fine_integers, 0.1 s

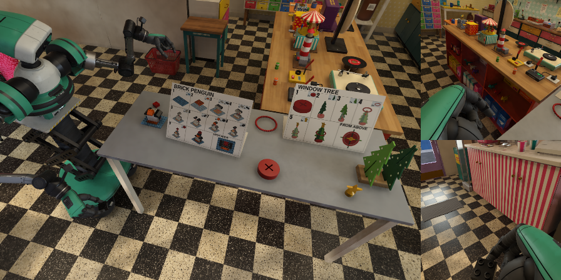R 595 -433 80, 47 40 -79, 64 -77 0, 15, tips 15 24 124, 16 64 125, 7 43 68, -10 40 61, -20 37 57. L 606 347 336, 67 -24 -70, -34 -94 -1, 30, tips 15 -16 124, 15 -77 126, 6 -43 74, -10 -41 66, -21 -39 60. Base. Camera 1110 -685 929, -17 63 -75, 96 27 1
59522,-43295,7979,-26077,-9521,-9020,1454,1526,2407,12414,1623,6390,12520,681,4332,6829,-987,3979,6097,-1972,3658,5653,60555,34657,33566,27431,-4847,11525,2951,1483,-1582,12405,1503,-7749,12550,650,-4318,7390,-965,-4059,6615,-2124,-3882,5982,0,0,0

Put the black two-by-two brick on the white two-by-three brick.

59028,-37715,8709,-25339,-10624,-8819,0,1938,5721,11203,2105,3247,11063,674,4331,6864,-1010,4015,6095,-1893,3647,5665,60559,34648,33568,27429,-4851,11525,2938,1498,-1562,12405,1485,-7734,12484,650,-4323,7343,-968,-4062,6625,-2061,-3938,5931,0,20,-6
